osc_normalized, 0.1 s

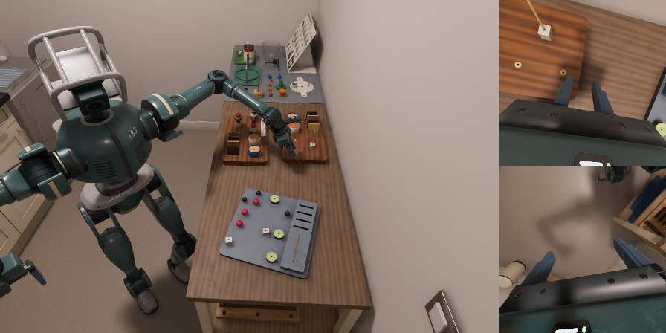R 333 -417 233, 0 0 -100, 0 100 0, 110. L 358 647 86, 37 34 -87, 66 -75 -1, 36. Base. Camera 976 -233 1011, -51 50 -70, 70 72 0

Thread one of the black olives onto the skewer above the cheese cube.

[0.000, 0.000, 0.000, 0.000, 0.000, 0.000, -1.00, 0.021, -0.145, 0.001, 0.000, 0.000, 0.000, 0.35, 0.000, 0.000, 0.000]
